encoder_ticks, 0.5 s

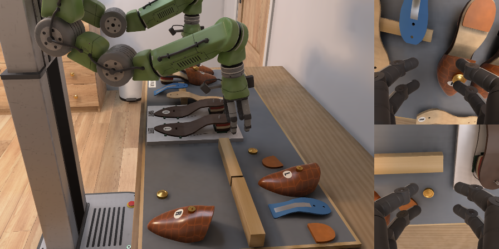R joints 14 -18 69 63 134 133 29, 507 -288 100, 17 1 -99, 1 100 1, 49, tips 19 -32 146, 18 33 146, -18 33 147, -18 -32 147. L joints 0 -38 88 65 65 -153 -15, 423 200 125, 0 0 -100, -19 98 0, 51, tips 19 34 147, 18 -33 147, -18 -33 147, -18 34 147. Torso joints 708. Base. Camera 281 -1136 565, 8 87 -48, 100 -9 1
2205,1843,2833,2769,3575,3559,2376,49,19,-32,146,18,33,146,-18,33,147,-18,-32,147,2053,1618,3047,2788,2784,303,1880,51,19,34,147,18,-33,147,-18,-33,147,-18,34,147,708,0,0,2048

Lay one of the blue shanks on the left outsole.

2371,2118,2700,2568,3636,3491,2255,49,19,-32,146,18,32,146,-18,33,147,-18,-32,147,2053,1617,3048,2788,2784,302,1881,51,19,34,147,18,-34,147,-18,-34,147,-18,33,147,708,0,0,2048
